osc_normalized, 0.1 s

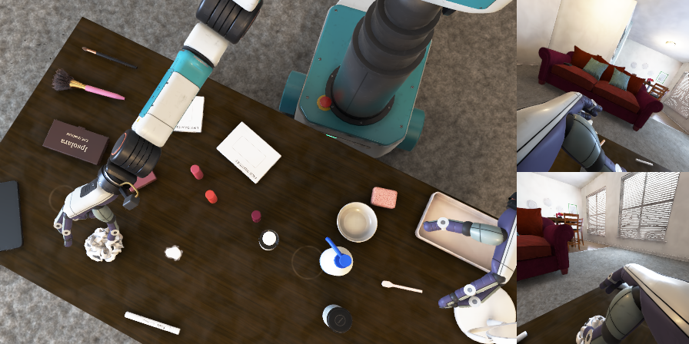R 604 -469 109, 65 12 -75, 39 -90 20, 68, tips 15 5 122, 24 88 123, 6 88 123, -9 32 78, -18 32 71. L 462 138 345, 39 -82 -41, -92 -38 -11, 93, tips 15 10 122, 21 -103 119, 4 -105 123, -13 -106 119, -28 -101 98. Camera 550 -118 1043, -19 -7 -98, -32 95 0

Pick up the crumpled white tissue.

[0.010, 0.000, -0.055, 0.027, 0.013, -0.012, -0.42, 0.000, -0.019, 0.000, 0.000, 0.017, 0.003, 0.000, 0.010, 0.000, 0.000, 0.000, 0.000, 0.001, 0.006, 0.006, 0.000, 0.000, 0.000, 0.000, 0.000, 0.000, -1.00, 0.000, 0.000, 0.000, 0.000, 0.000, 0.000, 0.000, 0.000, 0.000, 0.000, 0.000, 0.000, 0.000, 0.000, 0.000]
